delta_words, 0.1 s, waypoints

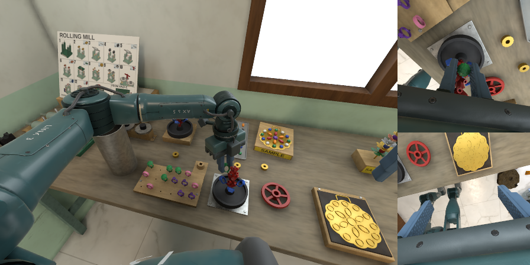R 382 260 169, 0 100 0, 96 0 -27, 110. L 84 442 343, 8 99 -11, 85 -1 53, 22. Base. Head 16 41. Camera 546, 0 66 75, 100 0 0

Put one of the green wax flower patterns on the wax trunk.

R down 1 L right 4 down 6 near 4 close 1 B500500500 E496500
